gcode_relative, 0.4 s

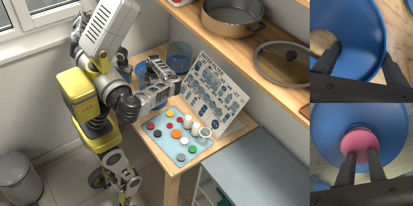R 380 132 844, -8 3 -100, -34 -94 0, 22. L 325 357 765, 0 0 -100, 55 -83 0, 68. Base. Camera -286 -911 2134, 36 55 -75, 83 -56 0

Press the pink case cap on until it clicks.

T1 G91 G1 X-1.2 Y0.0 Z-17.3
T2 G91 G1 X0.0 Y0.0 Z0.0 A0.0 B0.0 C0.0 S58.2
